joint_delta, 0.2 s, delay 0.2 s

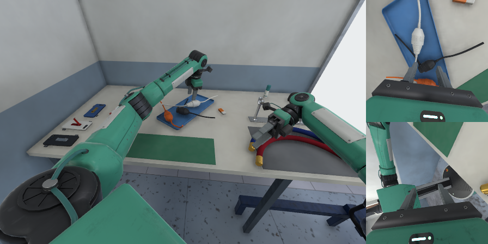R joints 83 -1 -80 45 140 -110 167, 577 99 159, -82 36 -45, 45 -10 -89, 59. L joints 76 42 -51 57 53 -105 155, 746 515 130, 6 18 -98, -49 -85 -19, 50. Torso joints 535. Camera 123 58 537, 60 51 -62, 64 -77 0

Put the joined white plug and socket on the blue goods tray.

done
